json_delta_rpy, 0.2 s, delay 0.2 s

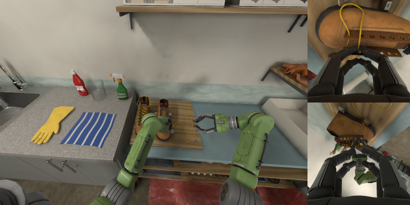R 523 -202 218, 30 81 -50, -83 -4 -56, 13, tips 18 -15 147, 18 15 147, -18 15 146, -18 -15 147. L 584 -54 116, 55 -38 -74, 82 9 57, 0, tips 18 7 147, 18 -9 147, -18 -6 146, -18 6 146. Base. Camera 115 13 728, 74 4 -67, 6 -100 1

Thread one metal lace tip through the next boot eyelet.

{"left": {"grip": 0.12, "thumb": {"thumb_x": 0.0, "thumb_y": 4.1, "thumb_z": 0.7}, "index": {"index_x": 0.0, "index_y": -4.1, "index_z": 0.2}, "middle": {"middle_x": 0.0, "middle_y": -3.3, "middle_z": 1.0}, "ring": {"ring_x": 0.0, "ring_y": 3.3, "ring_z": 1.0}}}
